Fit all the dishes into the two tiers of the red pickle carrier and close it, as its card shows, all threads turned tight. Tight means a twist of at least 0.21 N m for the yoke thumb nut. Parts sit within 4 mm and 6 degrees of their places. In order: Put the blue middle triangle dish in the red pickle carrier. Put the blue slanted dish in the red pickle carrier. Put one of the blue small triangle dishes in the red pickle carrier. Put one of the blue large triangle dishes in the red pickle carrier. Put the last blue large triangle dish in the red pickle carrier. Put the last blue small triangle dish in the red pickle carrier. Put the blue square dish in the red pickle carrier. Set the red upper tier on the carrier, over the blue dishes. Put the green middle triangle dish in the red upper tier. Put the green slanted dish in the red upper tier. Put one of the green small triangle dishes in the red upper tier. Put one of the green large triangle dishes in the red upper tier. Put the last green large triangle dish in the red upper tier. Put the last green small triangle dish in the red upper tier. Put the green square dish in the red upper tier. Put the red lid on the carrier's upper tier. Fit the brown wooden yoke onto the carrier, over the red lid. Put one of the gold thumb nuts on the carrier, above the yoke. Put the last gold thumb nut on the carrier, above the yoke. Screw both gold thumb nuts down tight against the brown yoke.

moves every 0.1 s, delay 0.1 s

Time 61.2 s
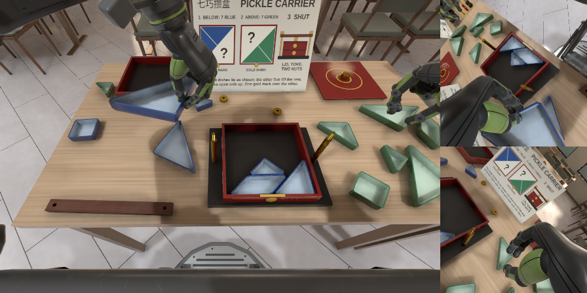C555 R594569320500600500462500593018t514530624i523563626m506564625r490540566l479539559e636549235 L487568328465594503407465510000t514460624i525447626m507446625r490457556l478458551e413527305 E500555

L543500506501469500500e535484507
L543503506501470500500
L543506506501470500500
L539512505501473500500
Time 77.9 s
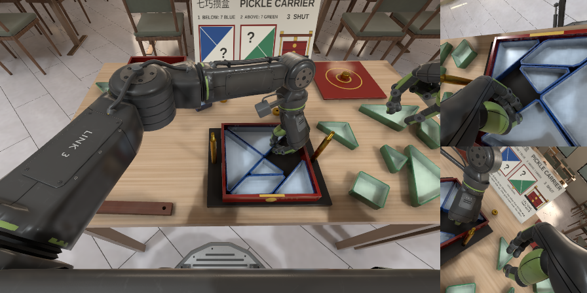C555 R593569320500600500462500593018t514530624i523563626m506564625r490540566l479539559e635549235 L542614331475593526436464568000t515461624i524447625m506447625r490457556l478459551e471554313 E500555

Lt500494498i499502499m500503498
Lt500501500i500499500m500499500
Lt500503500i501497500m500497500
Lt500504500i501495500m500495500
Lt500508500i500491500m500490500r500502504l500500503
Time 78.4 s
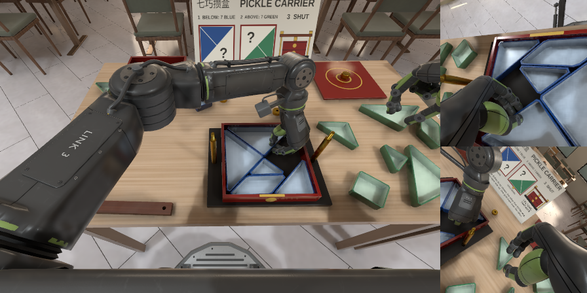C555 R593569320500600500462500593018t514530624i523563626m506564625r490540566l479539559e635549235 L542614331475593526436464568003t515464625i524445625m506445625r490457556l478459551e471554313 E500555

Lt500506500i499493500m500493500l500501503
Lt500503500r500502507l501502506
Lr500500504l500501503
Lr500500504l500500503
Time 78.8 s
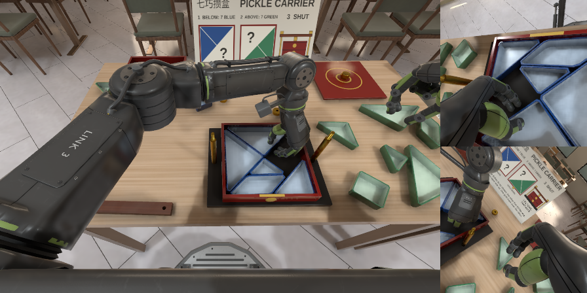C555 R593569320500600500462500593018t514530624i523563626m506564625r490540566l479539559e635549236 L542614331475593526436464568018t515470625i524437625m506437625r490459561l478460555e471554313 E500555

L499497499l500500502
L498487500500499500500r500500502
L497475501499497499500
L495466503499493498500r500501501l500500501
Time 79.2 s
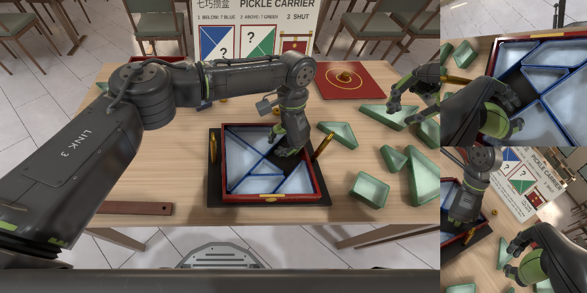C555 R593569320500600500462500593018t514530624i523563626m506564625r490540566l479539559e635549235 L542612331474593526436464568018t515470625i524437625m506437625r490459565l478460558e470553313 E500555

L492463506498488498500r500501501
L488464509498482497500e485479504
L485468511497478497500l501501501
L483472513497474496500
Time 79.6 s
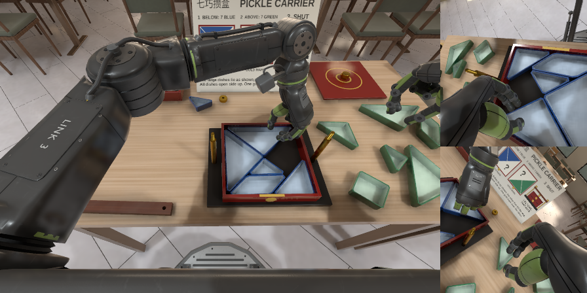C555 R593569320500600500462500593018t514530624i523563626m506564625r490540566l479539559e635549236 L539597333474595519424468556018t515470625i524437625m506437625r490460566l478460559e465546314 E500555

L482476515498472495500
L482480516499472494500
L481482515499471494500
L480485515499471494500e469489499
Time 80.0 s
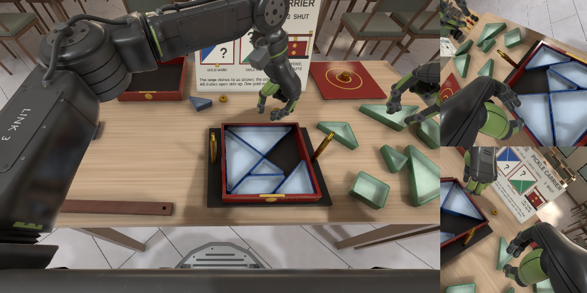C555 R593569320500600500462500593018t514530624i523563626m506564625r490540566l479539559e635549235 L532587339476597505405475521018t515470625i524437625m506437625r490460566l479461560e452541316 E500555

L480487515500471494500
L480489515501471494500
L480490515501471494500
L480491514502472495500
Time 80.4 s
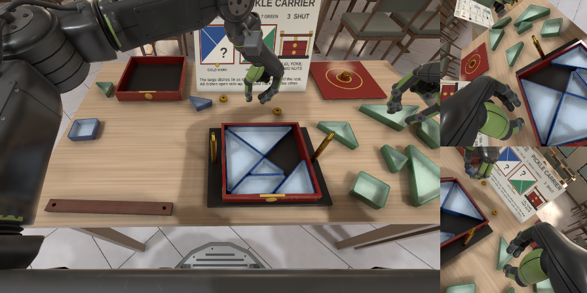C555 R593569320500600500462500593018t514530624i523563626m506564625r490540566l479539559e635549235 L524581346485599497404485478018t515470625i524437625m506437625r490460566l479461560e438536315 E500555

L479492514503472495500e478485493
L479493514504471495500
L479494514504471495500
L480496514504471496500
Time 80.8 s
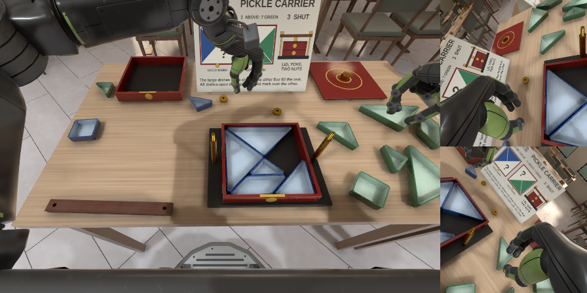C555 R593569320500600500462500593018t514530624i523563626m506564625r490540566l479539559e636549235 L516579353495600497421494439018t515470625i524437625m506437625r490460566l479461560e427531312 E500555

L479496515504470497500
L480497514505471497500
L479498514506471498500e500489496
L479500515505471499500e505490498
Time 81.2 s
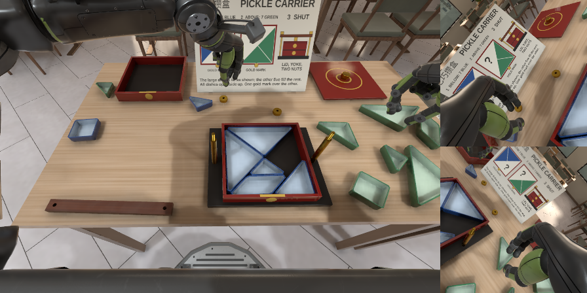C555 R594569320500600500462500593018t514530624i523563626m506564625r490540566l479539559e636549235 L508577360501600503455503411018t515470625i524437625m506437625r490460566l479461560e423526309 E500555

L480500515506471499500e508493500
L480502515506471499500e512495502
L480505515506471500500
L479508515506472501500
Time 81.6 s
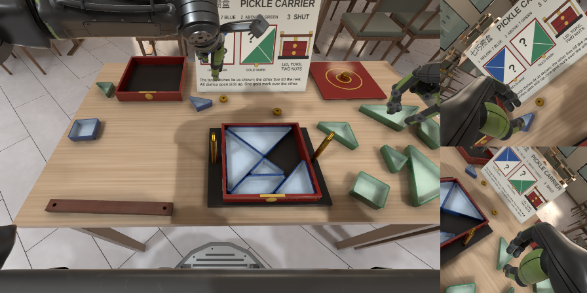C555 R594569320500600500462500593018t514530624i523563626m506564625r490540566l479539559e636549235 L499578368500599512497512401018t515470625i524437625m506437625r490460566l479461560e426523309 E500555

L481511514505474502500
L483516513505477502500
L486522510504481502500e520511507
L490533506502486501500e517515507
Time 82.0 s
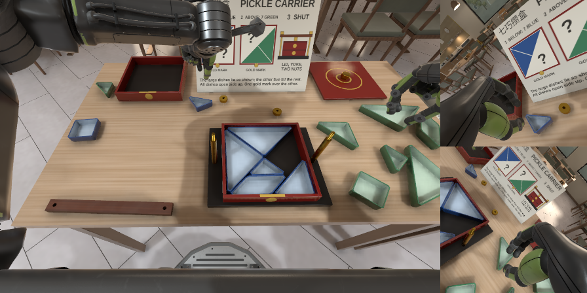C555 R593570320500600500462500593018t514530624i523563626m506564625r490540566l479539559e636549235 L490583375492598519535521409018t515470625i524437625m506437625r490460566l479461560e433526312 E500555

L493541504501492501500
L496542501501496501500
L498537499
L499529499
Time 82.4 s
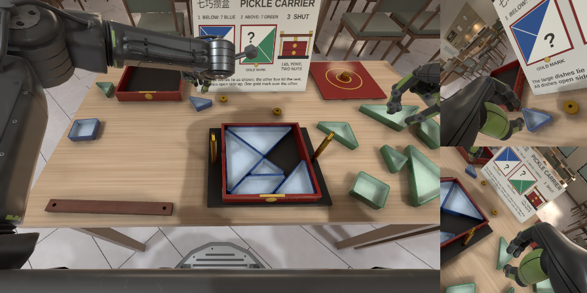C555 R593569320500600500462500593018t514530624i523563626m506564625r490540566l479539559e636549235 L487600377488597520548523415018t515470625i524437625m506437625r490460566l479461560e438534314 E500555

L499520499
L499510498
hold
L499499499
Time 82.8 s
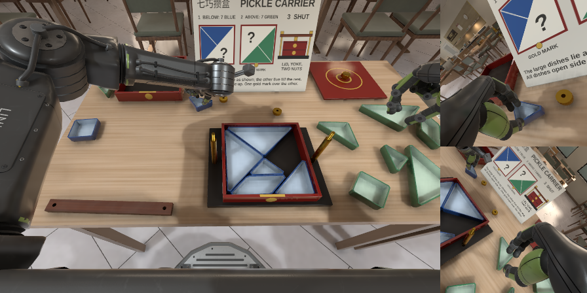C555 R593569320500600500462500593018t514530624i523563626m506564625r490540566l479539559e636549235 L487609377488597520548523415018t515470625i524437625m506437625r490460566l479461560e439540316 E500555

hold
L499500499
L500509499e505504501
L501518499500499500500e509510502
L500520499
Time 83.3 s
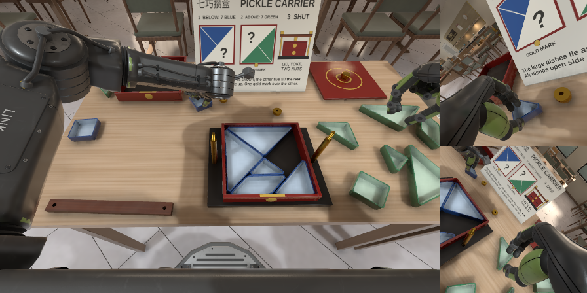C555 R593569320500600500462500593018t514530624i523563626m506564625r490540566l479539559e636549235 L488612377488597520548523415018t515470625i524437625m506437625r490460566l479461560e440541316 E500555

L499516499
L499508499e501511501
L499502499
hold
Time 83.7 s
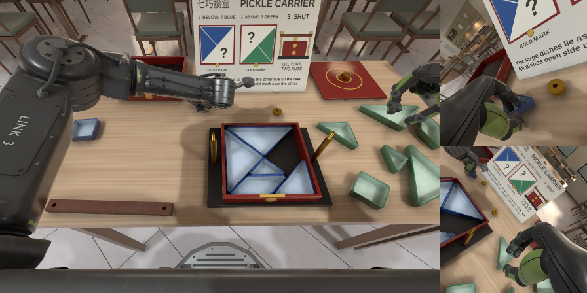C555 R593569319500600500462500593018t514530624i523563626m506564625r490540566l479539559e636549235 L488618377488597520549523416018t515470625i524437625m506437625r490460566l479461560e441546316 E500555

hold
Lt500494500i500504500m500505500
hold
Lt500494500i500504500m500505500
Lt500495500i500504500m500505500
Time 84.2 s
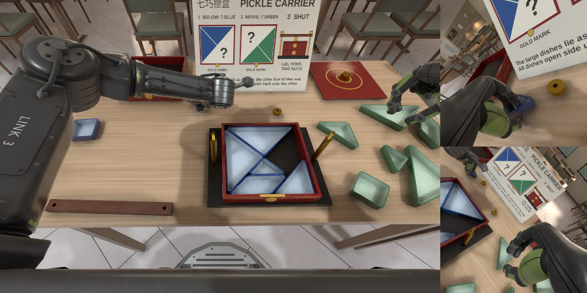C555 R593569320500600500462500593018t514530624i523563626m506564625r490540566l479539559e636549235 L488618377488597520549523416011t515466625i524439625m506440625r490460566l479461560e441547316 E500555

Lt500495500i500504500m500505500
Lt500495500i500504500m500505500
Lt500498499i500505500m500501499
Lt500500499i500505500m500500499
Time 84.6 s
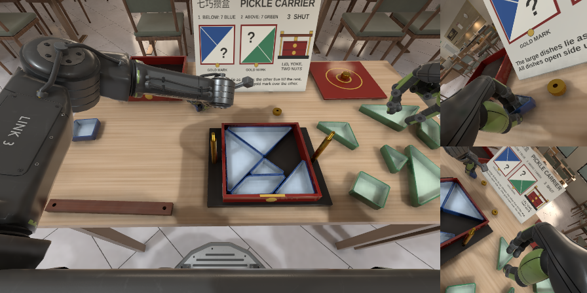C555 R593569320500600500462500593018t514530624i523563626m506564625r490540566l479539559e636549235 L488618377488597520549523416002t515461625i524444625m506445626r490460566l479461560e441547316 E500555

Lt500494498i499501499m500504498
L499498499t501487496i499502498m500506498r500499498l500499498
L500496499t502481494i498505497m499508497r500500497l501500497
L501487498501501500500i498507497m499509496r500500497l501500497
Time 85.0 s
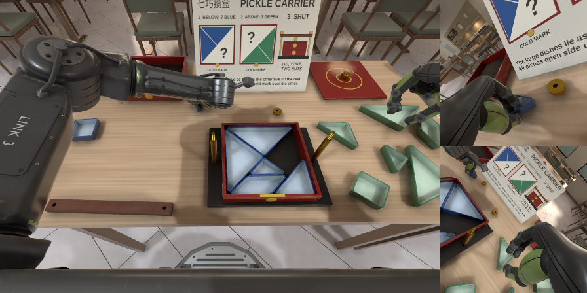C555 R593569320500600500462500593018t514530624i523563626m506564625r490540566l479539559e636549235 L488618377488597520549523416000t515460624i524445625m507446625r490460565l479461559e441547316 E500555

L503477496501504500500t501484494i498508497r500500497l501500497
L509469491500507500500r500500497
L516468486500511500500r500500497l500500498e496478497
L525471480500516500500r500500497l500500498e498476496
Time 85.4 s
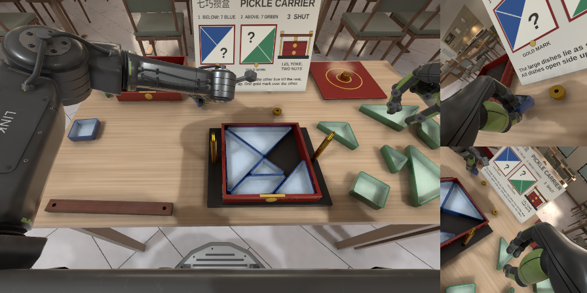C555 R593569319500600500462500593018t514530624i523563626m506564625r490540566l479539559e636549235 L489612376489597521545524414000t515459624i523444625m506446626r490460562l480461556e439542316 E500555

L532474474500519499500
L535480471500521499500r499499497l500499498
L536485471500522500500
L538489470499522500500
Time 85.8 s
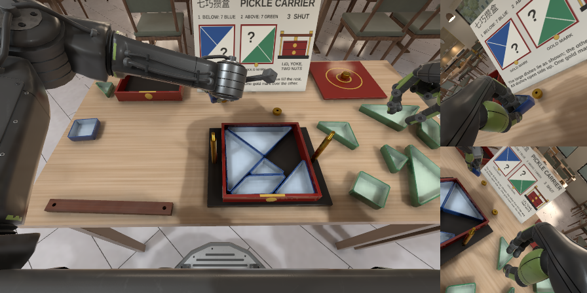C555 R593569320500600500462500593018t514530624i523563626m506564625r490540566l479539559e635549235 L503599365495597524518524405000t515459624i523444625m506446626r490460558l479460553e438533314 E500555

L538492469499522500500i499508497r500499499l500499499e510492499
L538494469500522499500e511493499
L538496469500523499500e512497500
L539498468500523500500r500498499l500499499e513500501
